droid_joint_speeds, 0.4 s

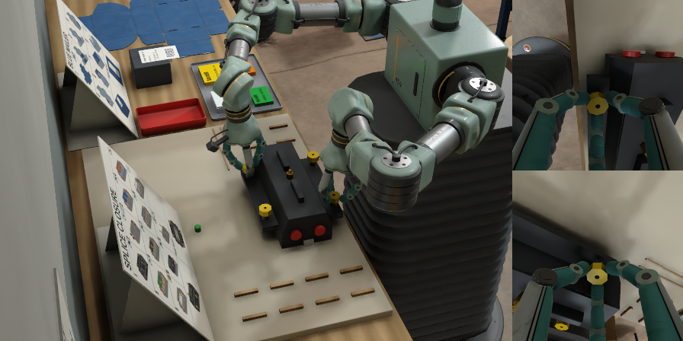R joints 97 10 -99 81 -108 103 -50, 504 1 102, -11 0 -99, -5 -100 0, 26, tips 0 -21 147, 18 11 147, -19 10 147. L joints 98 42 -96 143 -127 104 99, 340 164 102, 12 0 -99, 85 51 10, 26, tips 0 21 147, 18 -11 147, -18 -12 147. Torso joints 322. Base. Camera 844 1470 1291, -19 -76 -62, -97 26 -2

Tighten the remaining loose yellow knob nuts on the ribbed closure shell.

[-0.08, 0.01, 0.13, 0.01, -0.17, 0.14, 1.78, 0.95, 0.000, 0.047, -0.028, -0.061, -0.034, -0.044, 0.060, -0.036, -0.044, 0.23, -0.03, -0.29, 0.00, 0.13, -0.30, -1.67, 0.95, 0.000, -0.039, -0.022, -0.050, 0.030, -0.036, 0.056, 0.029, -0.038, 0.000, 0.000, 0.000, 0.000]
